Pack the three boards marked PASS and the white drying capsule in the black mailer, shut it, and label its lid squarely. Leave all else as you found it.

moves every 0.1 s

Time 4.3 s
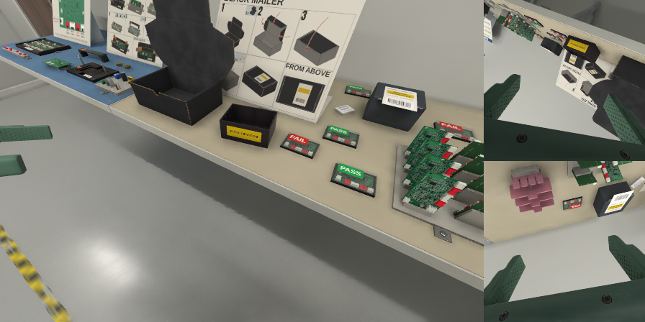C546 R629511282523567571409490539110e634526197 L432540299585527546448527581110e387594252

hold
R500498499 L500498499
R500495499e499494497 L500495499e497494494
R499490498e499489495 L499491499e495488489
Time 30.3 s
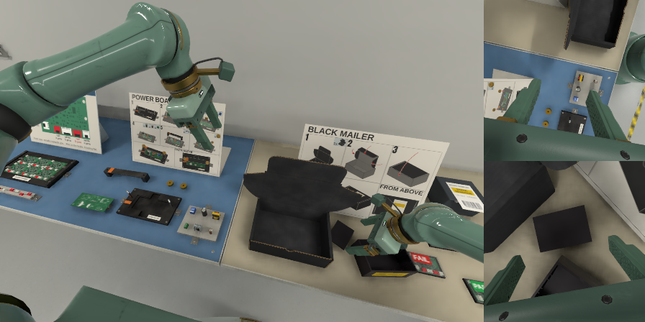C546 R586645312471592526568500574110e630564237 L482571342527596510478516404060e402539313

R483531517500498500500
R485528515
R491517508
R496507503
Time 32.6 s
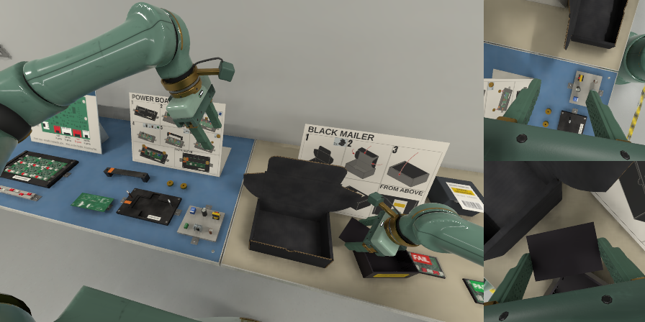C546 R582636309480592534570489571083e633561233 L482571342527596510478516404060e402539313

R481469468498516501500
R462477474492522509500
R450486484487526512500
R445494493485528513500
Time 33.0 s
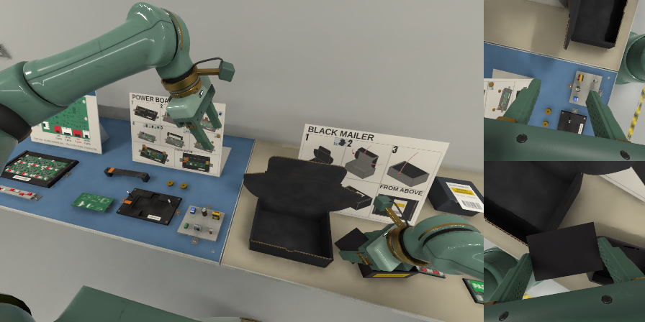C546 R569625297482594531589502546083e633560234 L482571342527596510478516404060e402539313

R445498505489529509500
R448500516495529503500
R454502526501528497500
R460504533506526493500e451519558
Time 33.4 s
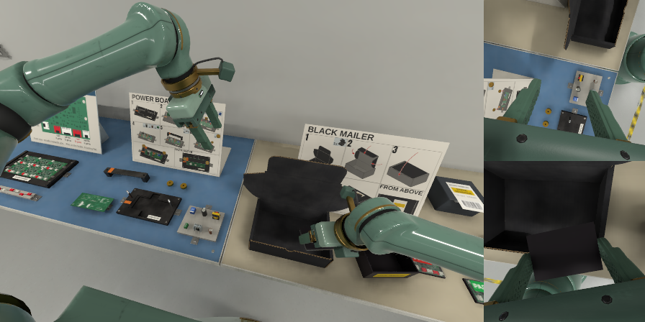C546 R547626303490595528599509504083e619572257 L482571342527596510478516404060e402539313

R467509533508522492500
R474512528508518493500
R485509515505510496500
hold
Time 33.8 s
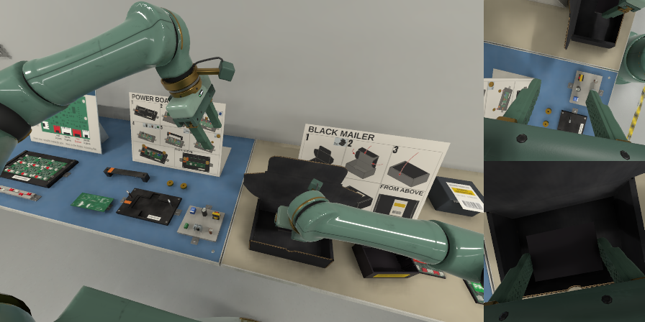C546 R536629314507592537598500480083e601577272 L482571342527596510478516404060e403539313

R501500499501501500500
R501500499
hold
R500503500
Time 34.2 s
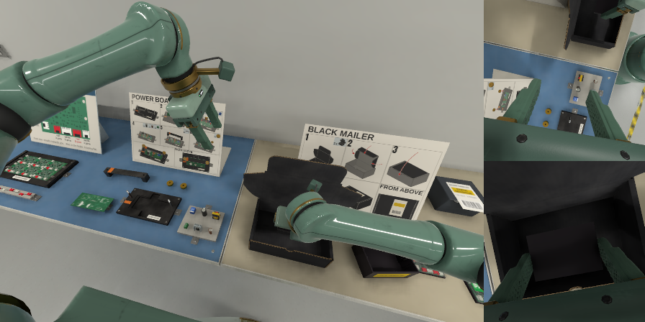C546 R536630315508592539598500479083e601578272 L482571342527596510478516404060e402539313

R502516503
R503530506
R503535507500500500500
R503534507
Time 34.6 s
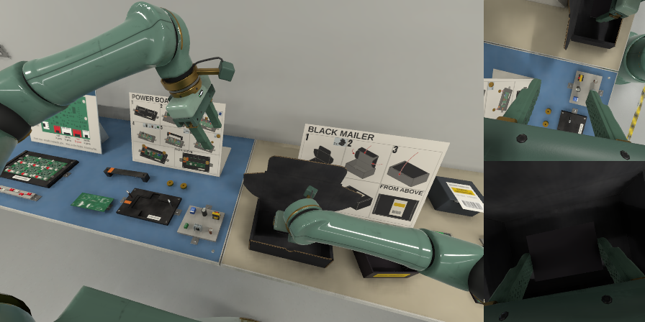C546 R536641317509592538598500478083e599582269 L482571342527596510478516404060e402539313

R503531506
R502527506
R501520503
R501512501500500500517
